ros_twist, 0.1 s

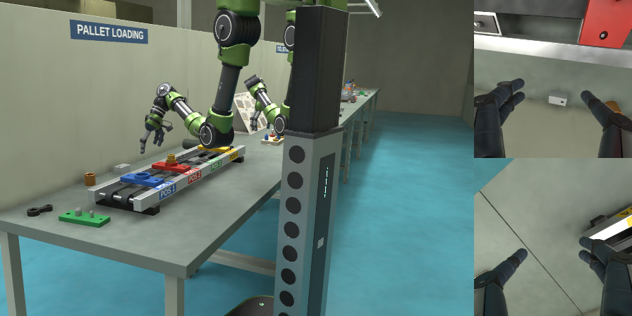R 401 -435 168, 0 0 -100, 21 98 0, 80, tips 0 -49 145, 12 48 147, -12 48 147. L 548 192 139, 32 -7 -95, -22 96 -15, 88, tips 0 53 146, 12 -52 147, -12 -52 147. Base. Camera -764 1326 525, 58 -78 -24, -80 -61 3

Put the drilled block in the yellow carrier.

right_twist: {linear: {x: 0.000, y: 0.000, z: 0.000}, angular: {x: 0.00, y: 0.00, z: 0.00}}
right_gripper: {position: 0.080}
right_thumb: {thumb_x: 0.000, thumb_y: 0.000, thumb_z: 0.000}
right_index: {index_x: 0.000, index_y: 0.000, index_z: 0.000}
right_middle: {middle_x: 0.000, middle_y: 0.000, middle_z: 0.000}
left_twist: {linear: {x: 0.212, y: 0.062, z: -0.113}, angular: {x: 0.13, y: 0.42, z: 0.00}}
left_gripper: {position: 0.088}
left_thumb: {thumb_x: 0.000, thumb_y: 0.000, thumb_z: 0.000}
left_index: {index_x: 0.000, index_y: 0.000, index_z: 0.000}
left_middle: {middle_x: 0.000, middle_y: 0.000, middle_z: 0.000}
cmd_vel: {linear: {x: 0.000, y: 0.000}, angular: {z: 0.00}}
